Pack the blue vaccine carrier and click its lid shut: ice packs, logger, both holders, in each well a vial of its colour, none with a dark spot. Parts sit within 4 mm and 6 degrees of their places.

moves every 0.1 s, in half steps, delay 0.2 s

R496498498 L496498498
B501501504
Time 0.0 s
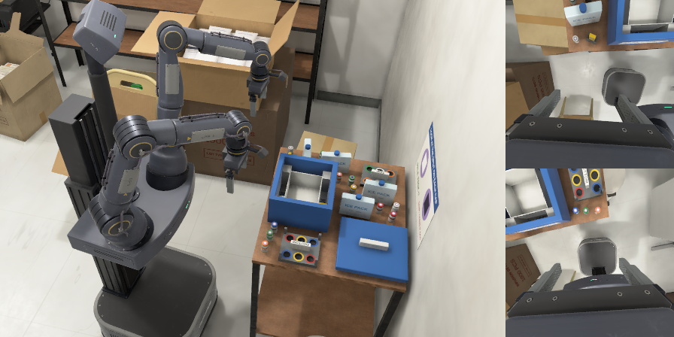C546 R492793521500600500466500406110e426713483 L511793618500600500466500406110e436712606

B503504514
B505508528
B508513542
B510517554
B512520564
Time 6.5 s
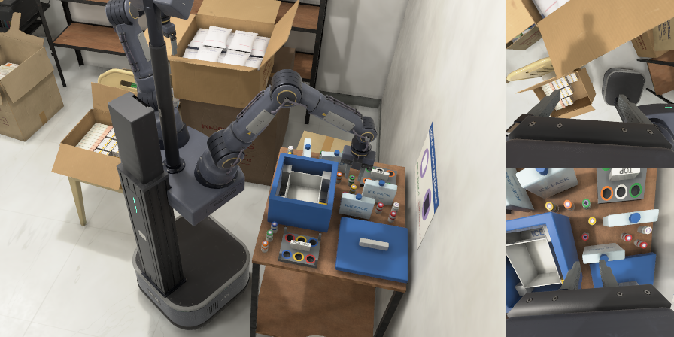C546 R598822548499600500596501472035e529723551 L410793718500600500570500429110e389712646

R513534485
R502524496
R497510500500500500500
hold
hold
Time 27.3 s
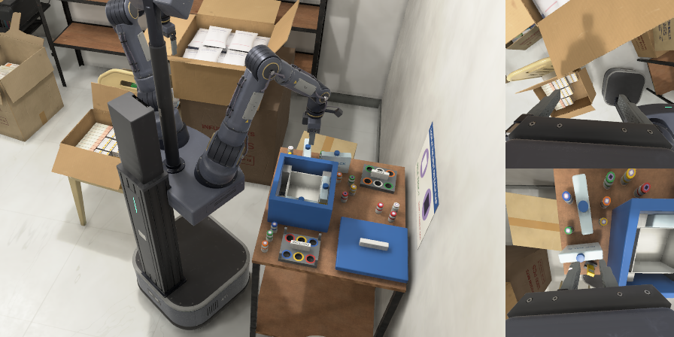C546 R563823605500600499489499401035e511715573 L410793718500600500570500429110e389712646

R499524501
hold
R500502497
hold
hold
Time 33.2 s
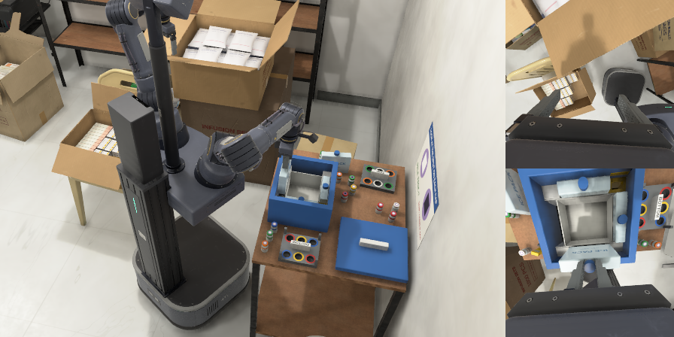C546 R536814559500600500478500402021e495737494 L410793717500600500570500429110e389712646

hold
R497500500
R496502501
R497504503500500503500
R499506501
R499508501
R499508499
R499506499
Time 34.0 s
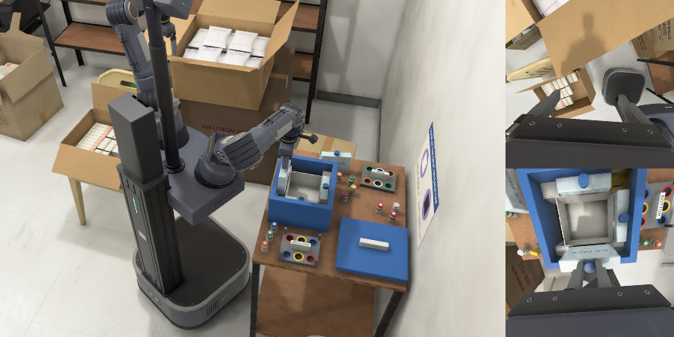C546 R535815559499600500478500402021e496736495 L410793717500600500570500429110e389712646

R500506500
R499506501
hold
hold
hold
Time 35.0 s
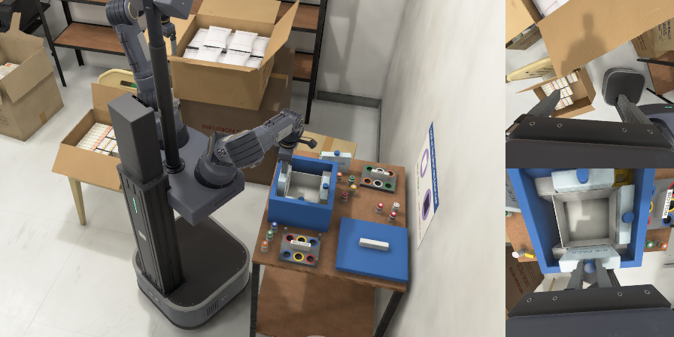C546 R535822559499600500479500402021e498735497 L410793717500600500570500429110e389712646

R499540499500500500510
R499520499500500500507
hold
hold
hold
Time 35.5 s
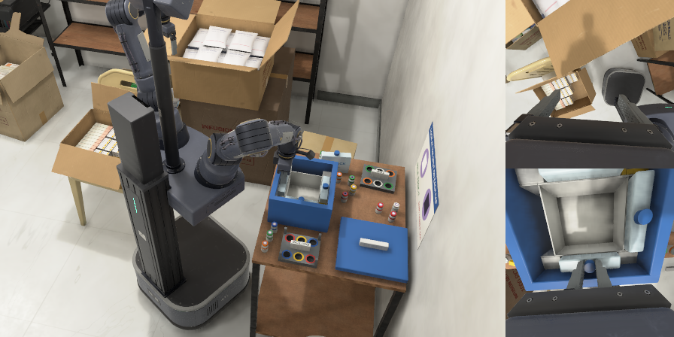C546 R535834559500600499479499402021e504730504 L410793718500600500570500429110e389712646

hold
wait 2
R500480500
R500458500
R499440499e467522465
R499434499e472526461
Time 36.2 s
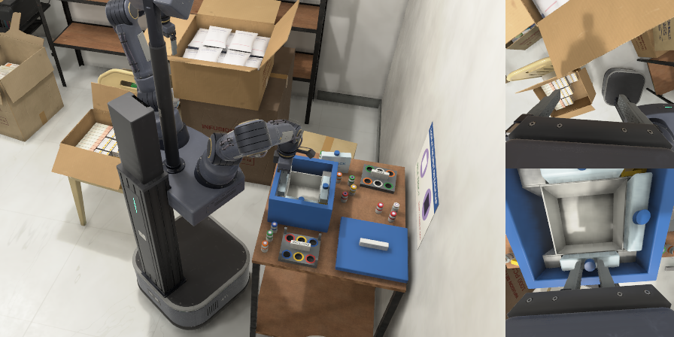C546 R535831559500600499479499402028e503731503 L410793718500600500570500429110e389713646

R499436499
R499446499
R499464499
R500476500
R500488500
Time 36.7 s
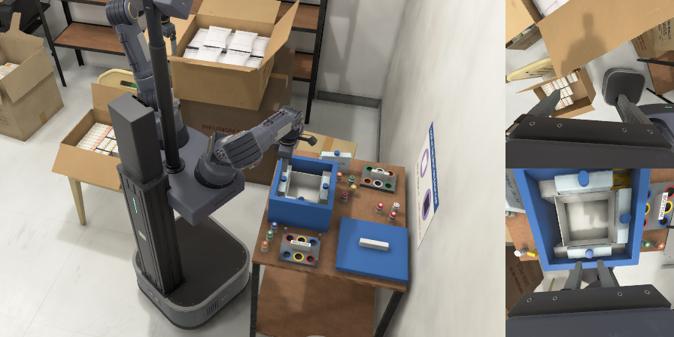C546 R535816559500600499479499402028e496736496 L410793717500600500570500429110e389712646

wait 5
R500500500
hold
hold
hold
hold
R503496500500498497500
R511488500499494496500e495490510
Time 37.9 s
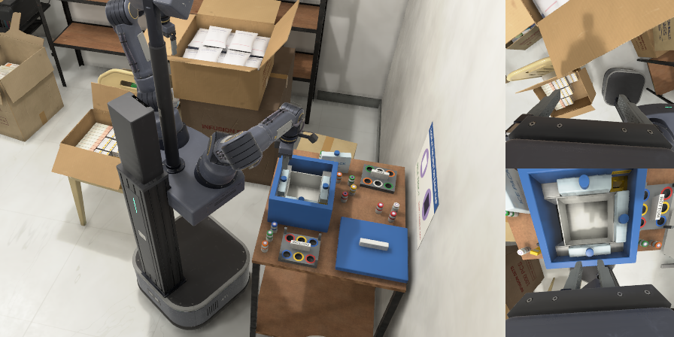C546 R535814559500600499479499402028e495736495 L410793718500600500570500429110e389712646

R523478501497488494500e492476521
R531468501495482494500e489464532
R538462503493476493500e489458541
R545456507492470491500e488454552
R550454513490466493500e492450562
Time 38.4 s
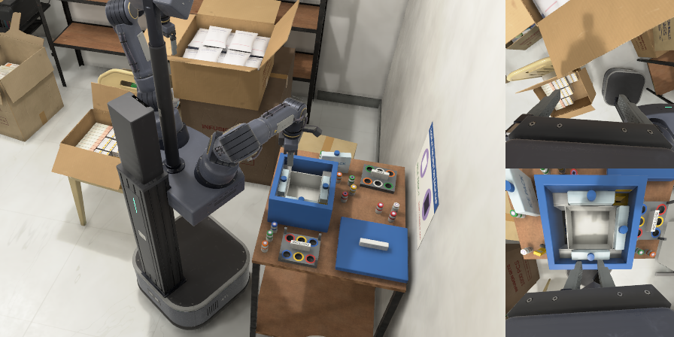C546 R539810559503600498487498401028e494732499 L410793717500600500570500429110e389712646

R556452522488460492500e499448575
R560454529486454494500e507452581
R564458539486446497500e515456587
R565468546487444501500e527462590
R567478555487438504500e538470593
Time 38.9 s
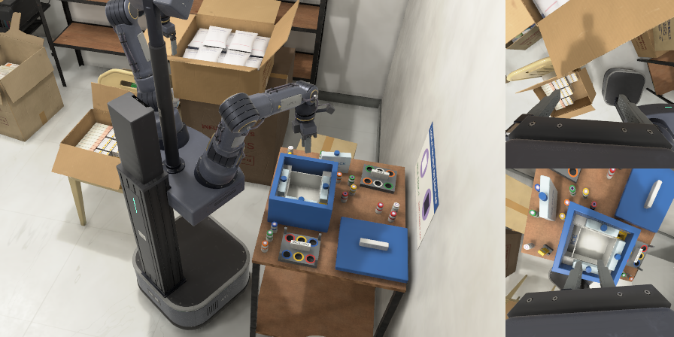C546 R555797565512599490524487404028e493719516 L410793718500600500570500429110e389712646

R567492560488436505500
R566506565491436508500
R564518566494436511500e565502579
R560530564497438514500e571514568
R555540556501444513500e572522553
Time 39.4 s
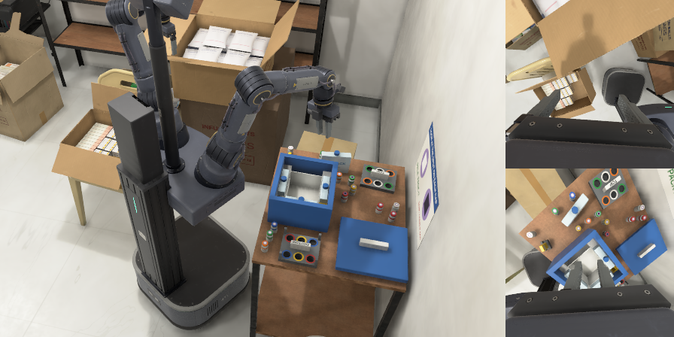C546 R572795580513598487572482433028e504713540 L410793718500600500570500429110e389712646

R550546554504446513500e568528546
R544548547507452513500e565532535
R538546541508456512500e558534528
R531540531508464509500e550530519
R523534525508472506500
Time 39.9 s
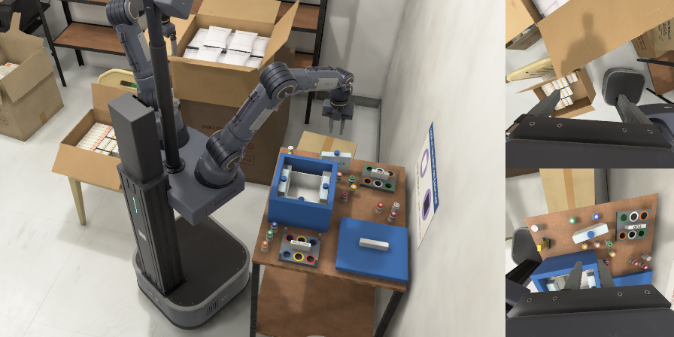C546 R586806595505600493596494474028e522719554 L410793718500600500570500429110e389712646

R518528519507480504500
R511518512506486503500
R506508503
R500502500501498501500
hold
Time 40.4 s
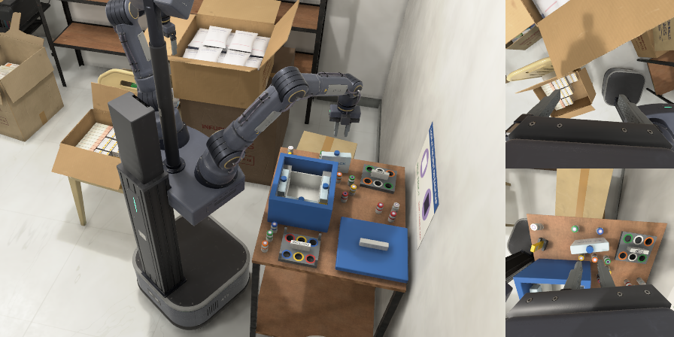C546 R591814600500600500600500494028e532725558 L410793718500600500570500429110e389712645

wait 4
R497498497
hold
hold
R499498499
hold
R499506499500500500507
R499520499
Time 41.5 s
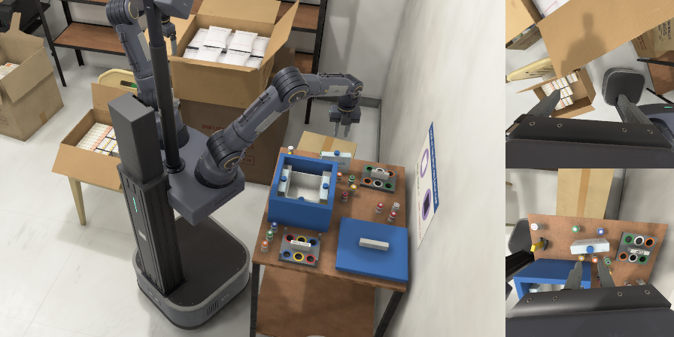C546 R591814600500600500600500494028e532725558 L410793718500600500570500429110e389712646

R499538499
R499552499
R501556499
R501548499500500497500
R499536499
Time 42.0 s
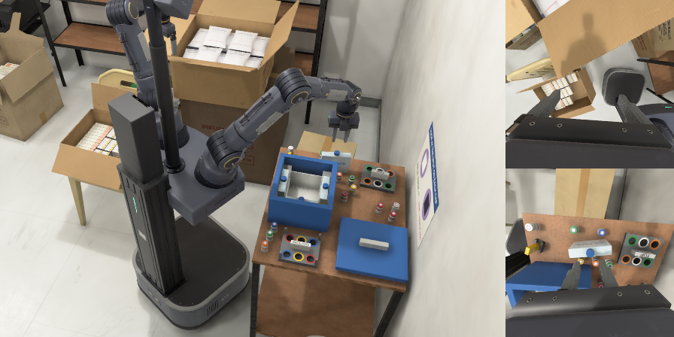C546 R591823600499600500600501494035e535727559 L410793718500600500570500429110e389712646

R499522499
R499512499
hold
hold
hold
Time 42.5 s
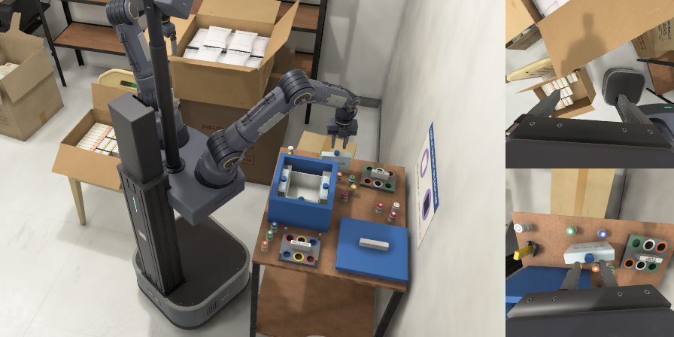C546 R591830600501600500600499494035e537730561 L410793718500600500570500429110e389712645

R499518499501498501500
R499536499
R497544497
R499538499
R499522499
hold
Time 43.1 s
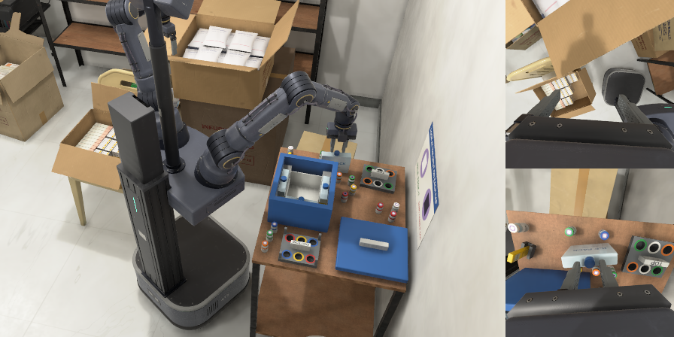C546 R591836600500600500600500495035e540732562 L410793718500600500570500429110e389712646

hold
R499498499500500500476
hold
R500496500
hold
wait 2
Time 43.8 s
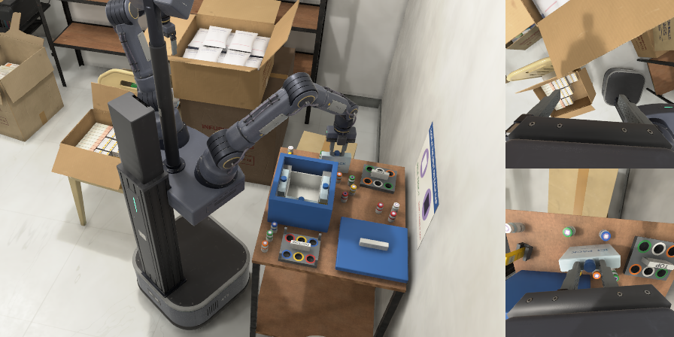C546 R591839600500600500600500495035e541733562 L410793718500600500570500429110e389712645

hold
hold
R499478499
R499454499
R497424500
R494406497
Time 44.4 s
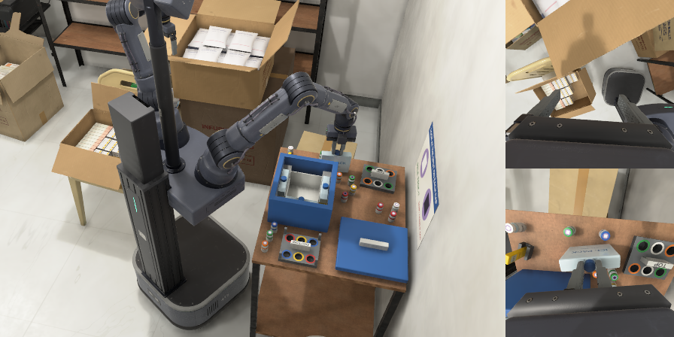C546 R591837600500600500600500495021e541733562 L410793718500600500570500429110e389712645

R484396485500502500500
R470400476500504500500
R460404469500506500500
R453406464500508500500
R448414459500508500500
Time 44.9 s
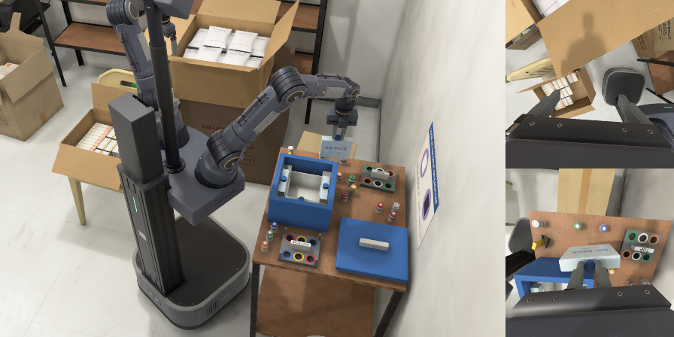C546 R587813597500600500600500493021e530724556 L410793718500600500570500429110e389712645

R442420456500508500500
R434430447500510500500
R428442444500510500500
R430450445500510500500
R438460451501508501500
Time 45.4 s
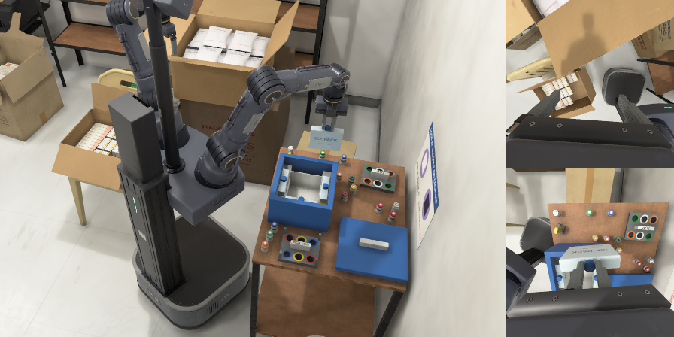C546 R572793586500600500599500485021e512715543 L410793718500600500570500429110e389712646

R450482461501506501500
R463504469500506500500
R478540482
R492568494
R499582499
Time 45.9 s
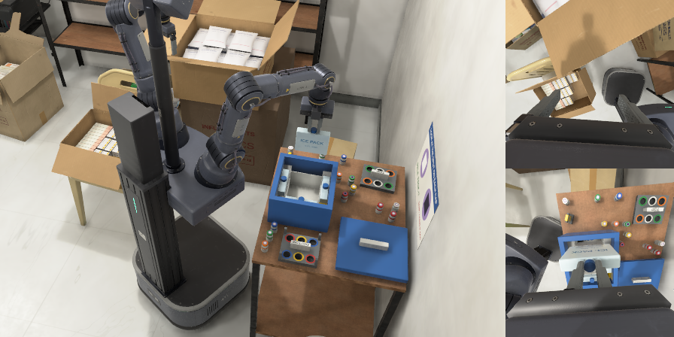C546 R560788576500600500598500479021e496713533 L410793718500600500570500429110e389712646

R499582499
R499572499
R499556499
R499534499
R499518499
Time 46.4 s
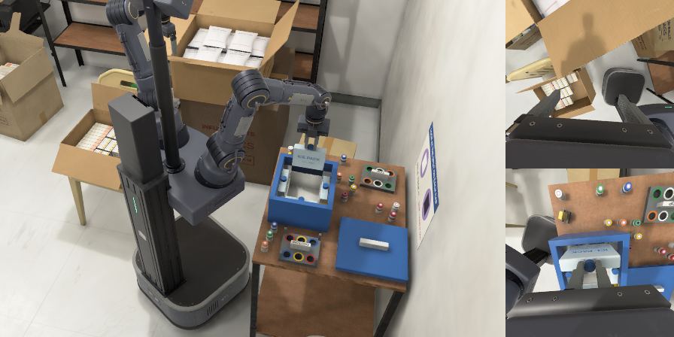C546 R559809575500600500598500479021e501713536 L410793718500600500570500429110e389712646

R499508499
hold
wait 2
R500498500
R500502503
R500504503
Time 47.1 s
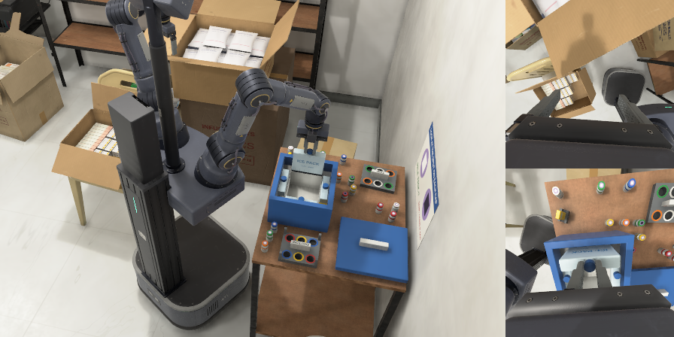C546 R559813575500600500598500479021e504713537 L410793718500600500570500429110e389712646

R500506503499500501500
R499506501
R499508499
R499508499
R499508499
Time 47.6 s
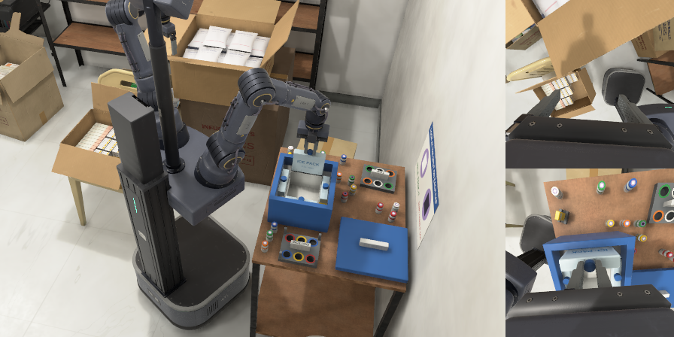C546 R559815576499600500598501479021e506714539 L410793718500600500570500429110e389712646

R499504499
hold
hold
R497520497
R497542497501498499500
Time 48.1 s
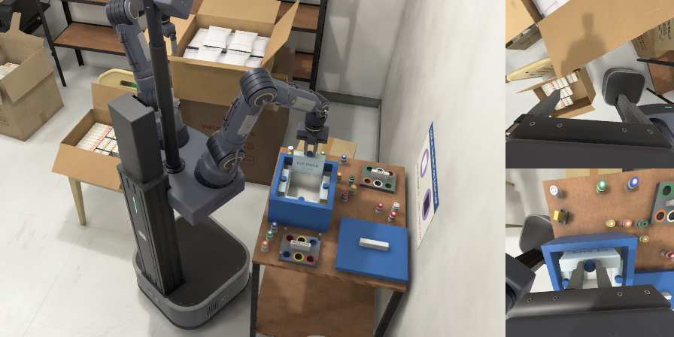C546 R559817576499600500598501479021e507714539 L410793718500600500570500429110e389712646

R499560499
R500562500
R497554500
R499540499500502500510
R497522497500500500507
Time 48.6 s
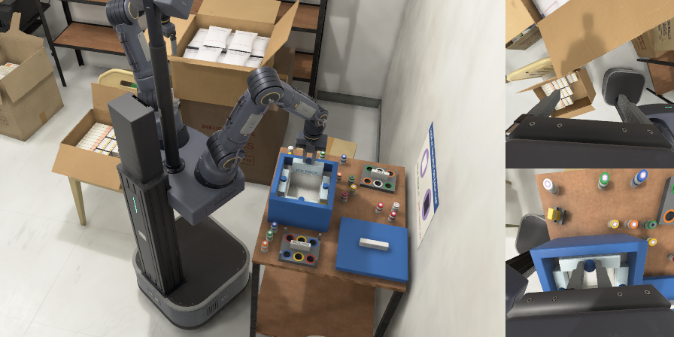C546 R559829576500600500598500480021e513715543 L410793718500600500570500429110e389712646

hold
hold
hold
hold
hold
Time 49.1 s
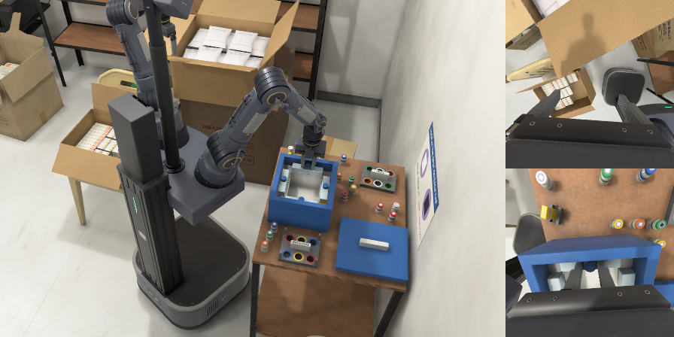C546 R559834576500600500598500480028e517717545 L410793718500600500570500429110e389712646

hold
R500478500
R500456500
R497442503500502500500
R493442507500504500497
R482462528500512500500
R471484551501522501500
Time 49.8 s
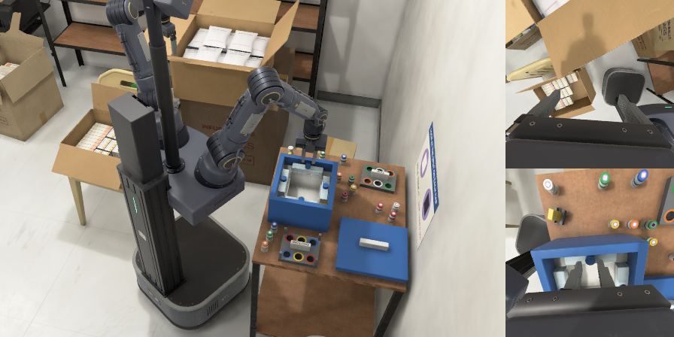C546 R559825577500600500598500479028e512715542 L410793718500600500570500429110e389712646

R461498572501530501500
R457500583500534500500
R456508582500534500500
R459520576500532500500
R465542562501528501500
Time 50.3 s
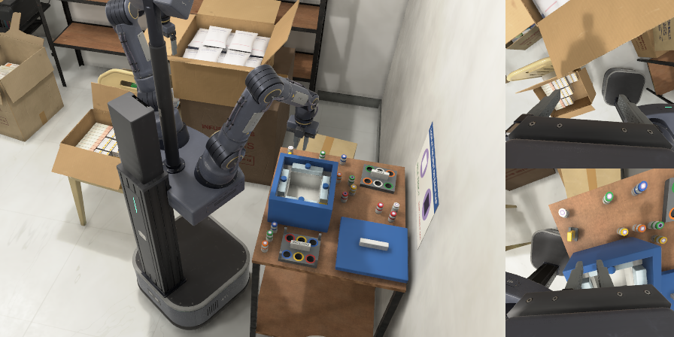C546 R551822593500600500590500457025e511714544 L410793718500600500570500429110e389712646

R474558546501522501500
R484560526501512499500
R491552514501506499500
R497536503
R499524499
